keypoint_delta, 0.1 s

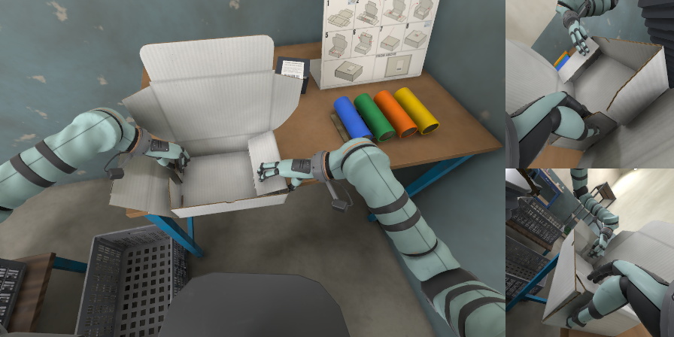R 57 473 251, -30 95 8, -91 -31 26, 67, tips 13 1 106, 18 78 106, 3 84 105. L -203 493 307, 1 100 1, -96 1 -28, 0, tips 11 -34 105, 18 -42 105, 4 -45 104. Base. Head 2 50. Camera 1336, 0 85 53, 100 0 0

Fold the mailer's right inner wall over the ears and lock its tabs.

R506505511487505501468480486t500493498i500509499m500501500 L499510501500500499500500499t506469484i497520490m500507497 B500500500
